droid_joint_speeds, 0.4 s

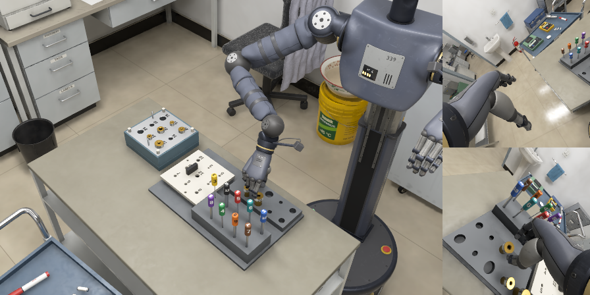R joints 42 49 -70 113 24 -65 62, 499 -175 953, 0 0 -100, 99 13 0, 24, tips 16 19 124, 15 74 125, 7 44 74, -10 40 66, -21 39 59. L joints 109 68 -75 122 88 -87 44, 458 256 1340, 0 0 -100, -98 19 0, 96, tips 15 12 123, 21 -106 124, 4 -106 125, -13 -107 122, -28 -104 102. Torso joints 852. Base. Camera 1413 362 2143, -58 -44 -69, -60 80 0

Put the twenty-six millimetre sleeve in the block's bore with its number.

[-0.03, -0.03, -0.01, -0.04, -0.04, 0.02, 0.01, 0.75, 0.000, 0.000, 0.000, 0.000, 0.000, 0.000, 0.000, 0.000, 0.000, 0.000, 0.000, 0.000, 0.000, 0.000, 0.000, 0.00, 0.01, 0.00, -0.01, 0.00, 0.01, -0.01, 0.00, 0.000, 0.000, 0.000, 0.000, 0.000, 0.000, 0.000, 0.000, 0.000, 0.000, 0.000, 0.000, 0.000, 0.000, 0.000, 0.000, 0.000, 0.000, 0.000]
